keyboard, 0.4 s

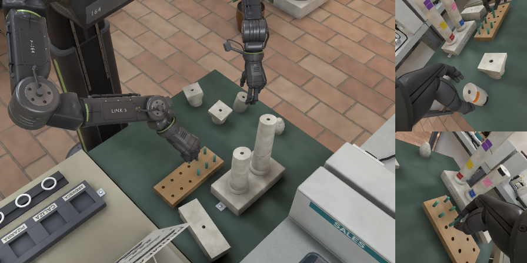R -27 989 721, 0 100 -1, 93 0 -37, 0, tips 13 32 104, 14 48 105, 5 37 56, -8 34 51, -17 33 46. L 152 987 971, -15 98 12, -27 -16 95, 59, tips 13 -3 104, 20 -74 105, 5 -75 105, -8 -34 56, -18 -32 50. Base. Camera 1067, 0 77 63, 100 0 0

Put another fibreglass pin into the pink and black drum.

R> d33 r83 s19 l1 thumb -1 2 -1 index -1 -2 -1 ring 0 1 -2 little 0 1 -1
